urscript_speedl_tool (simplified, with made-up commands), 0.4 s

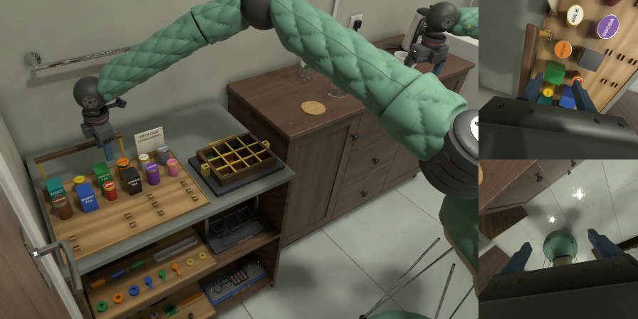R 626 591 1139, 0 100 0, 97 0 26, 110. L -387 720 877, -5 100 7, 62 9 -78, 57. Base. Camera 1609, 2 65 76, 100 -3 0

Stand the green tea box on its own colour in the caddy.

right: speedl(in_tool([0.001, 0.000, 0.001, 0.00, 0.00, 0.00]), a=5)
right: rq_move(0)
left: speedl(in_tool([-0.043, -0.013, 0.092, 0.01, 0.00, 0.17]), a=5)
left: rq_move(122)
set_base([0.000, 0.000, 0.000])
